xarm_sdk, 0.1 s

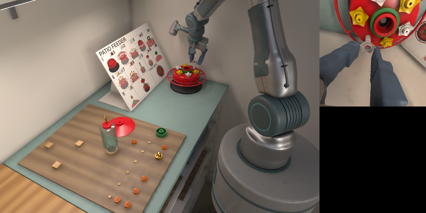R 464 -422 132, 14 -34 -93, 99 2 15, 28. Base. Camera 64 645 694, 39 -69 -61, -88 -48 -1
arm.set_servo_cartesian([464.3, -421.9, 131.6, 171.1, 19.7, 88.2])
arm.set_gripper_position(268)
base.move(0.0, 0.0, 0.0)

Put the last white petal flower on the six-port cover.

arm.set_servo_cartesian([464.7, -421.9, 128.4, 170.1, 19.9, 87.9])
arm.set_gripper_position(251)
base.move(0.1, 0.0, 0.0)
